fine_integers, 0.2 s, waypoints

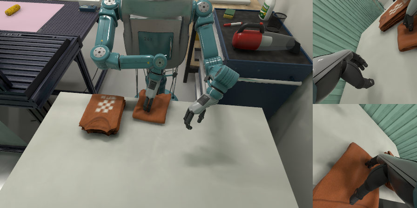R 461 -1 29, -13 -3 -99, 92 -39 -11, 96, tips 15 -13 123, 21 106 124, 4 106 125. L 657 186 132, 21 0 -98, -56 82 -12, 42, tips 15 -18 125, 22 -76 125, 4 -75 125. Base. Camera 1080 38 751, -64 -2 -77, -4 100 1
46150,-96,2860,-25721,-17094,1874,9600,1463,-1282,12257,2133,10600,12412,417,10627,12525,65658,18599,13207,-8773,28033,-935,4214,1499,-1831,12462,2154,-7563,12496,435,-7526,12509,0,0,0

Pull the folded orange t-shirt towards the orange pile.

46124,5,3111,-25676,-17084,1902,9307,1463,-431,12457,2133,10000,12512,417,9977,12525,65672,18606,13207,-8749,28037,-942,4204,1498,-1841,12383,2157,-7560,12494,437,-7520,12512,1,0,0
